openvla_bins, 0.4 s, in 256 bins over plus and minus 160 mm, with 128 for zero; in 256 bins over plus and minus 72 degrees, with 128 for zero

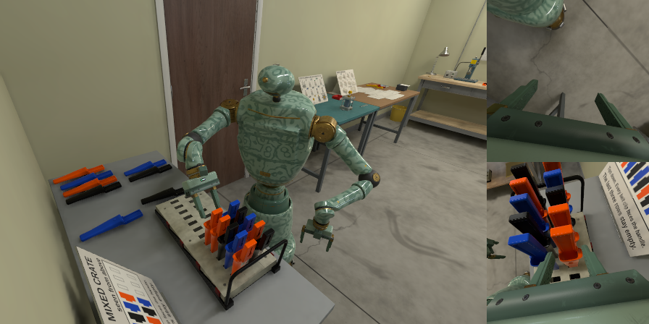R -109 163 816, 33 94 1, -75 27 -60, 52. L 335 387 1156, -6 87 49, 92 24 -31, 110. Base. Camera 1515, 6 -87 -49

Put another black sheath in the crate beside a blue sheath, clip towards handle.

71 104 163 131 103 135 121 128 128 128 128 128 128 255 128 128 128
